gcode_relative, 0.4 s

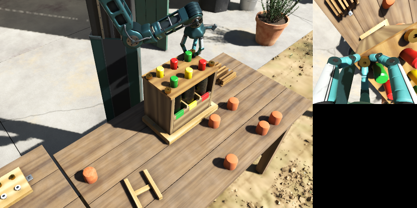R -50 388 291, 1 0 -100, 97 -26 0, 26, tips 0 -22 151, 18 11 152, -18 11 152. Base. Camera 1038 324 1037, -69 -7 -72, -10 100 0

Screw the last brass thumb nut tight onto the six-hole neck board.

G91 G1 X-0.1 Y-0.2 Z-0.3 A0.2 B0.0 C-3.5 S7.0
M100 (thumb) 0.0 9.0 -3.2
M100 (index) -11.5 -6.9 -5.6
M100 (middle) 11.3 -7.1 -5.8
